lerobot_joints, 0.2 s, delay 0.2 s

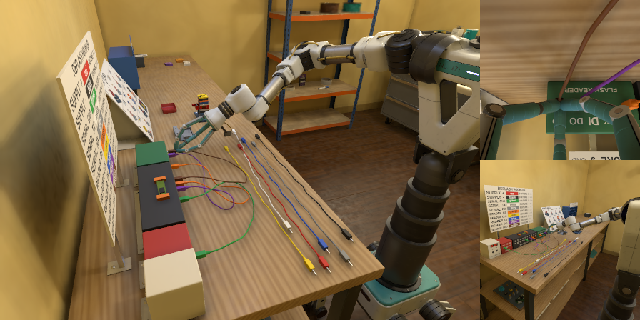R joints 65 71 -88 102 13 -32 18, 742 -426 55, 83 -1 -56, 29 86 42, 0, tips 0 -6 199, 5 3 200, -4 2 200. Torso joints 316. Base. Camera 836 505 567, -28 -80 -53, -94 33 0
{"j1.pos": 64.7, "j2.pos": 71.3, "j3.pos": -87.8, "j4.pos": 101.6, "j5.pos": 13.2, "j6.pos": -31.6, "j7.pos": 18.1, "grip.pos": 0, "thumb_x.pos": 0.0, "thumb_y.pos": -6.2, "thumb_z.pos": 199.4, "index_x.pos": 5.1, "index_y.pos": 3.1, "index_z.pos": 199.9, "middle_x.pos": -4.2, "middle_y.pos": 2.1, "middle_z.pos": 200.0, "t1.pos": 315.7, "forward.pos": 0.0, "left.pos": 0.0, "turn_left.pos": 0.0}

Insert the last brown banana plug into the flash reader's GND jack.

{"j1.pos": 67.0, "j2.pos": 69.8, "j3.pos": -89.0, "j4.pos": 99.8, "j5.pos": 15.9, "j6.pos": -31.5, "j7.pos": 16.2, "grip.pos": 0, "thumb_x.pos": 0.0, "thumb_y.pos": 1.3, "thumb_z.pos": 196.5, "index_x.pos": -5.0, "index_y.pos": -3.6, "index_z.pos": 195.7, "middle_x.pos": 5.4, "middle_y.pos": -3.2, "middle_z.pos": 195.6, "t1.pos": 315.7, "forward.pos": 0.1, "left.pos": 0.0, "turn_left.pos": 0.0}
